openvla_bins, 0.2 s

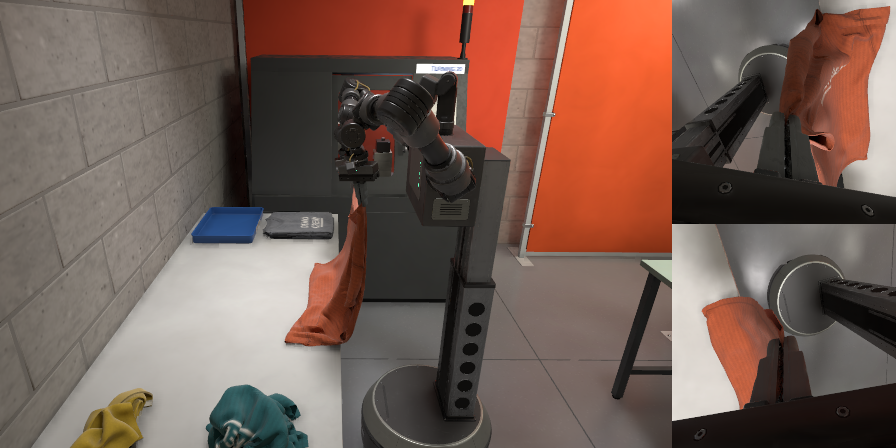R 71 -158 1840, 19 91 38, 98 -18 -6, 2. L 80 -66 1349, 15 91 38, -88 -5 47, 2. Base. Camera 934, 1 -92 -39

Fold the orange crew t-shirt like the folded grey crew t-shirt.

128 128 128 128 128 128 9 128 128 128 128 128 128 1 113 128 128
